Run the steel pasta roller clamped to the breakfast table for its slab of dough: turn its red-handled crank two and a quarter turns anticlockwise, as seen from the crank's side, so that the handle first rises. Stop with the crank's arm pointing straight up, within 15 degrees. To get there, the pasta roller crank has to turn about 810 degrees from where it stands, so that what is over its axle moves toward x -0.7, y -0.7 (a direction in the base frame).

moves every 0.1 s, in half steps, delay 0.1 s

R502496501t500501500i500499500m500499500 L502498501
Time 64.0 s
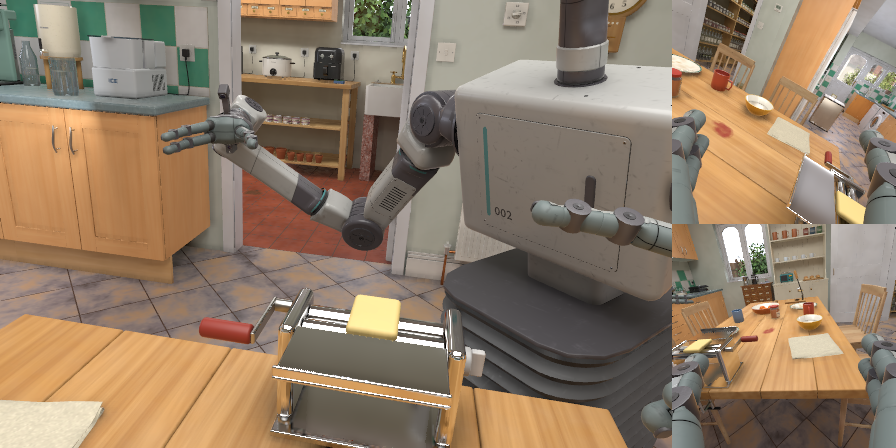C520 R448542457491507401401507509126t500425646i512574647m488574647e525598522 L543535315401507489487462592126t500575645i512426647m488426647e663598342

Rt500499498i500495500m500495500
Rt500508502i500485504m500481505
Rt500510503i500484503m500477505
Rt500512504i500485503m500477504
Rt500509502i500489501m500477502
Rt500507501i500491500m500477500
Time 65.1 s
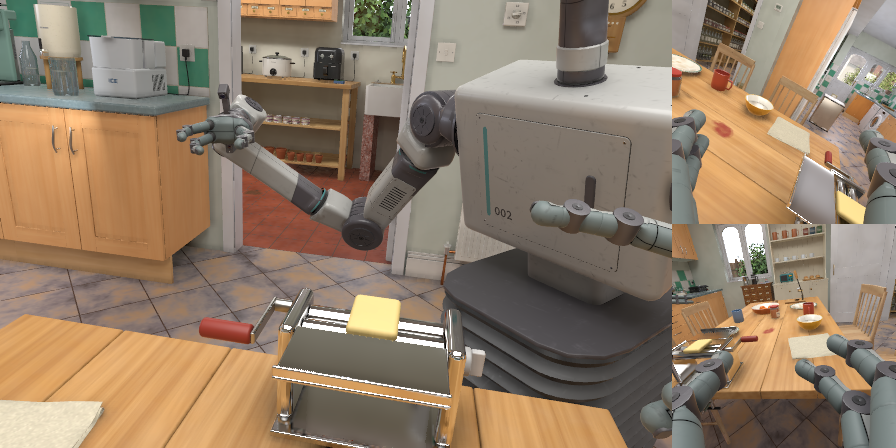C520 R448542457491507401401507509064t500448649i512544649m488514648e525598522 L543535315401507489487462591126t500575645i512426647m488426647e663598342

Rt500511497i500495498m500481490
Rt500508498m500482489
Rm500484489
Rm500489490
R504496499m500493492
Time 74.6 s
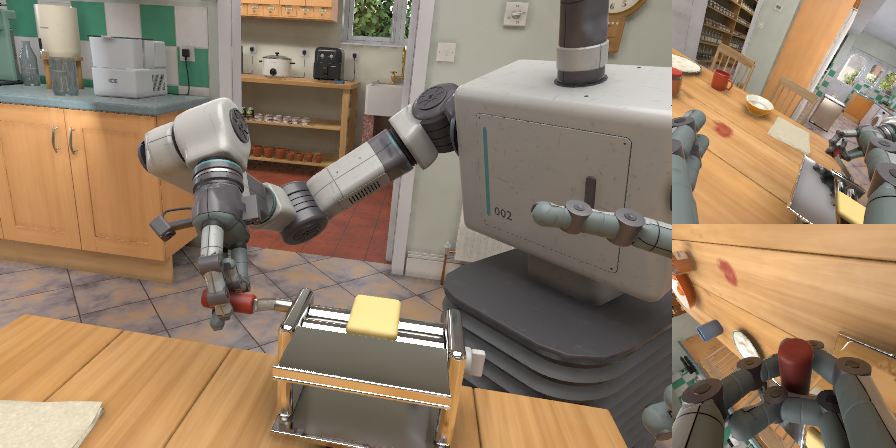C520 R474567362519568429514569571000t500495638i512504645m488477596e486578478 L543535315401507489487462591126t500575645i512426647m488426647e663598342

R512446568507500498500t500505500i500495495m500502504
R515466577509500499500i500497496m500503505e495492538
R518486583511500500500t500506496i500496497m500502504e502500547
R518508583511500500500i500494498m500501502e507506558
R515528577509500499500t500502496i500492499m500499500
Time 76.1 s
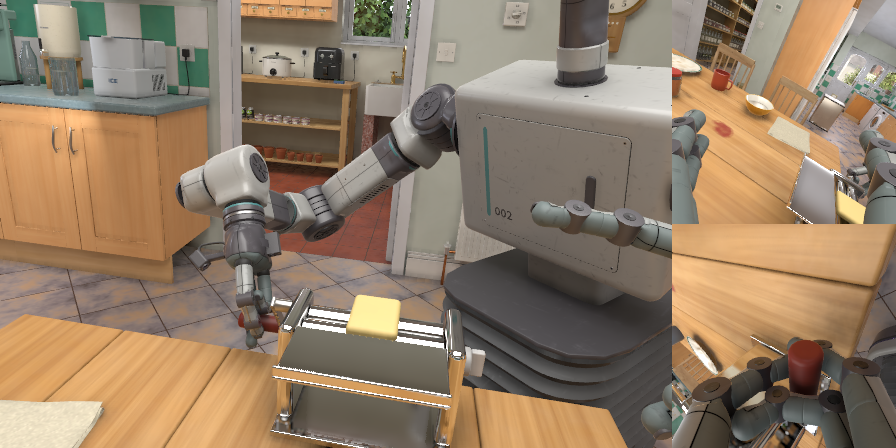C520 R478591383521573435515563576000t500502635i512512647m488478596e496587503 L543535315401507489487462591126t500575645i512426647m488426647e663598342

R484498418492502504500t500489505i500483494m500501505
R486474419490500503500t500495502i500482493m500500504
R489450430490500503500t500501500m500500501
R491432446494500504500t500504500m500500499
R496420464497500503500m500500496
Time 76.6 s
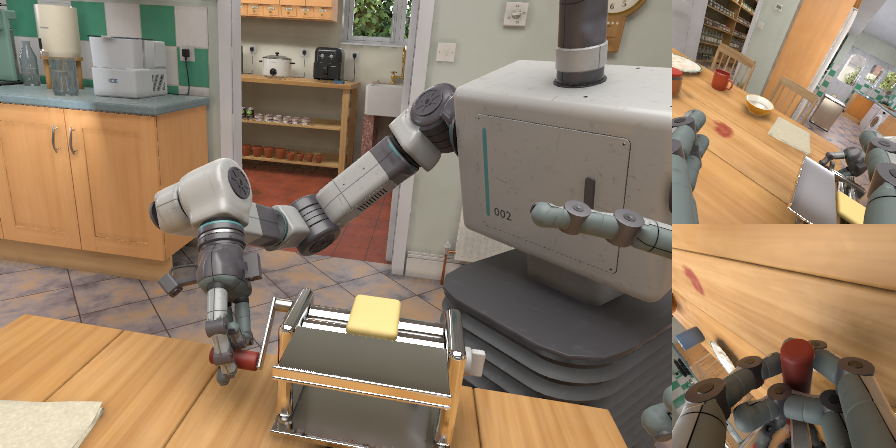C520 R474589364520568430515569571000t500493640i512507646m488478600e493587485 L543535315401507489487462591126t500575645i512426647m488426647e663598342

R498416482t500504498m500500495
R502416505t500503498m500501495e480472472
R505418523502502501500t500502499m500501497
R509428541504500499500m500500501
R512438555506500500500t500501500m500499506
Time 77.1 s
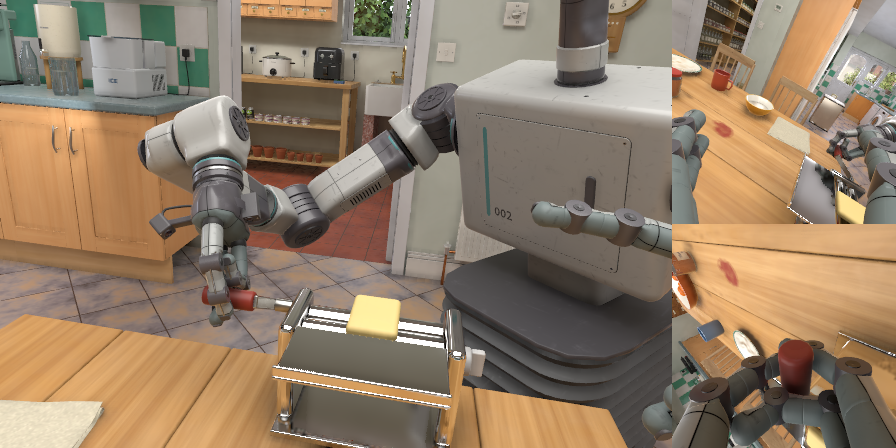C520 R474566362519568429514569571000t500496640i512504645m488479593e487580477 L543535315401507489487462591126t500575645i512426647m488426647e663598342

R511456559506500500500
R511472553507500498500
R509480546507500498500m500501501
R508486532
R504494518m500501499
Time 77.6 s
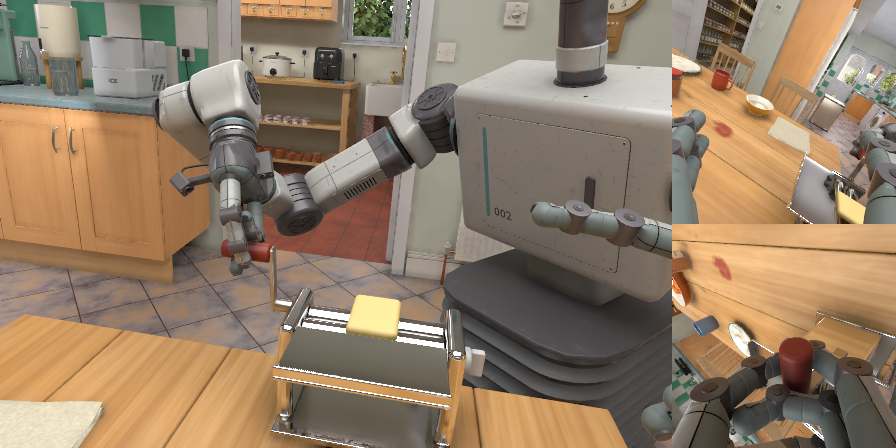C520 R477559374520571432515566574000t500496640i512505645m488478598e484576484 L543535315401507489487462591126t500575645i512426647m488426647e663598342

R503490510m500501498
R502490507504500501500
R501490504t500503497
Rt500502497m500499501
Rt500491500i500509501
